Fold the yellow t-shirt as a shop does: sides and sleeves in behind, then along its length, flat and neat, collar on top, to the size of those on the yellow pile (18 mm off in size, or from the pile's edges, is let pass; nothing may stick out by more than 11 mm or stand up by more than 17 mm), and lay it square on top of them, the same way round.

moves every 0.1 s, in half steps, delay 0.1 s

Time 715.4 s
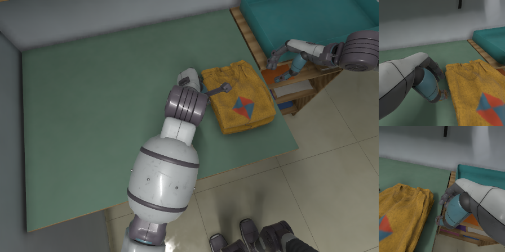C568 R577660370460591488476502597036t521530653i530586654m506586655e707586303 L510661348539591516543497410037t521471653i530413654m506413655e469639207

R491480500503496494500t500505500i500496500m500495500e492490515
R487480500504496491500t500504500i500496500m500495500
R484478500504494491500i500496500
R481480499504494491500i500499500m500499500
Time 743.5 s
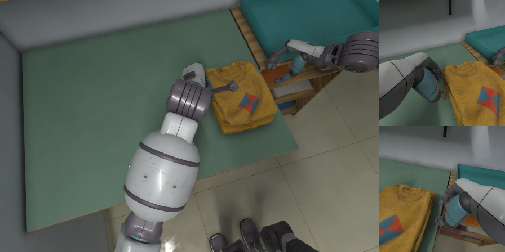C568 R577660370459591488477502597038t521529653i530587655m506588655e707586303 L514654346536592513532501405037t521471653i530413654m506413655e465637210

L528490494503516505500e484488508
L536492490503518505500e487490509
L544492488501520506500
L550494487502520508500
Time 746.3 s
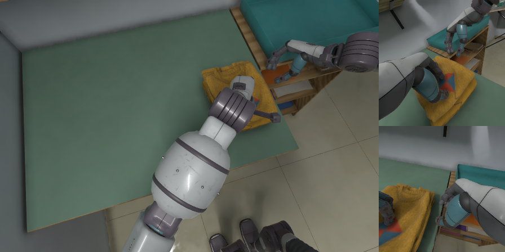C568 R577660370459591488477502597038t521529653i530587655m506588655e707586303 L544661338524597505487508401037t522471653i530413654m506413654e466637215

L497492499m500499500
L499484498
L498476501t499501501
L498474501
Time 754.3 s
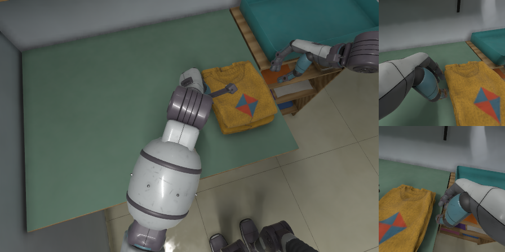C568 R577655365460591488477502597029t522533653i530582655m506583655e710583301 L512655343539591517543498410029t521467653i530417654m506418654e468639205

R496494463509494495500t500502500i500498500m500499500 L524496473505506509500t500501500i500501500
R490498460513492495500t500506499i500496499m500498500e504502491 L526498472508508514500t500501500
R485500456518492495500t499500500i500501500m500499500e500510491 L531500472508510516500t501494499i500504500m500502500
R480500454518492495500i500502500 L535500472510510515500t500501501i500500501m500500501
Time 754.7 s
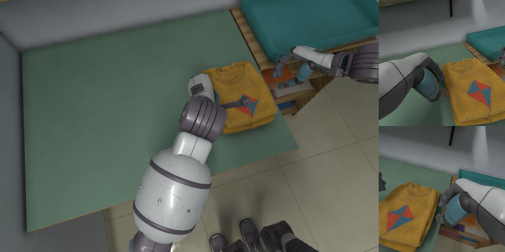C568 R576653356464593496471493596020t522538653i530578654m506581654e712583299 L519654337531593519537507407025t522465652i530420654m506419654e469639199

R478506450517490493500 L538502473510510515500t500500501i500501500
R476500451519490492500 L538500473510510515500i500498500m500500501
R478502450517490493500t500499500 L536500474508512516500
R477502453517492493500 L535502472508512516500m500501500e500498479
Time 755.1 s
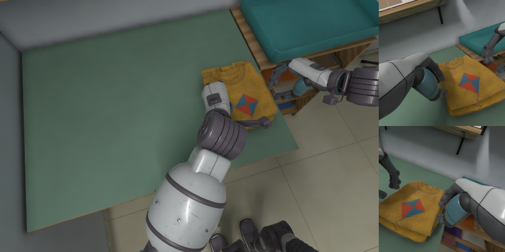C568 R572654347468595505465483592025t521536653i530581655m506581654e711588297 L525655332522594524529517406025t521465653i530420654m506419655e470640195

R482500458517492493500 L533502473510510515500e499498478
R485500458516492496500 L529502473509510513500e503500476
R493504461515492494500 L523502474507510512500e503500476
R498504467513492495500 L518504474507508512500e500498475
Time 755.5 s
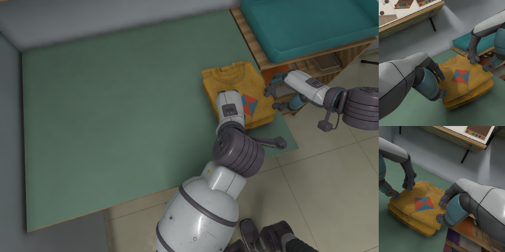C568 R568654337472595516458473586025t521535653i530581655m506581654e709594293 L532655325513595529518527405025t521465653i530419654m506419655e471640189

R502508474510494497500 L513508477507506510500e498496476
R504512478 L511514478
R506518481502498499500 L507518483501502502500
R506522486 L504520486
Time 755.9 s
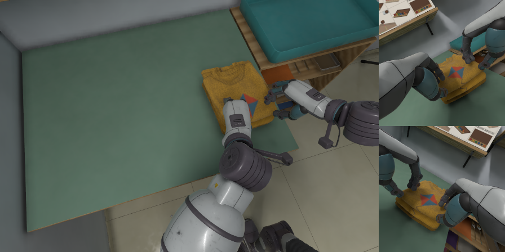C568 R569657332473594520455469584025t521535653i530581655m506581654e710596290 L534658321509594532514531406025t521465653i530419654m506419655e471640183

R503516494 L502514492
hold
hold
hold
hold
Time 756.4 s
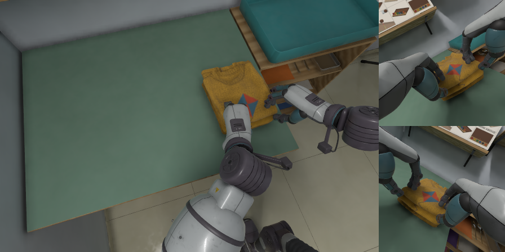C568 R569659332473594520454469584025t521535653i530581655m506581654e710596289 L535659320509594532514531406025t521465653i530419654m506419655e472640182

hold
R500504500 L498506501
R498510501 L499512503
R499514503 L499514503
R499514503 L499514503
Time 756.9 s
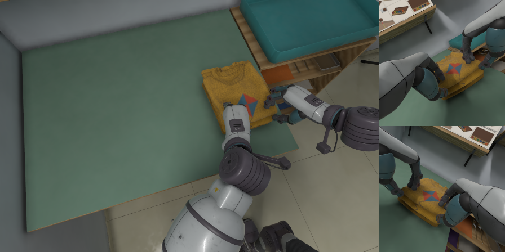C568 R569660332473594520454469584025t521535653i530581655m506581654e710597289 L534661320509594532514531406025t521465653i530419654m506419655e472640182

R499514503 L499514503
R499512503 L499512503
hold
R500502500 L500502500
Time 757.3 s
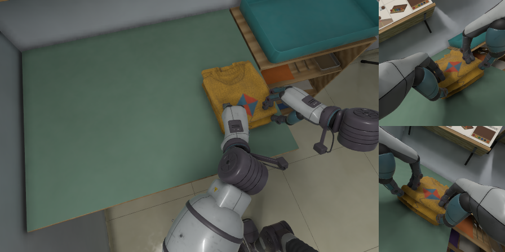C568 R569663332473594520454469584025t521535653i530581655m506581654e709598288 L534664321509594532514531406025t521465653i530419654m506420655e472640181

Lm500499499
hold
Rt500501500i500499500m500499500 Lt500497500i500501500m500502500
Rt500505500i500495500m500495500 Lt500494499i500504500m500504500
Lt500494499
Rt500504500i500495500m500495500 Lt500495500i500504500m500505500
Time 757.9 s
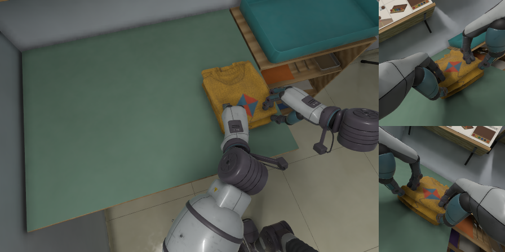C568 R569663332473594520454469584020t521538653i530578655m506578655e709598288 L534664321509594532514531406019t522461653i530421654m506422654e472640181

Rt500504500i500495500m500495500 Li500504500m500504500
Rt500504500i500495500m500495500 Lt500498500i500505500m500505500
Rt500504500i500494500m500494500 Lt500496500i500505500m500505500
Rt500504500i500494500m500493499 Lt500496500i500505500m500505500
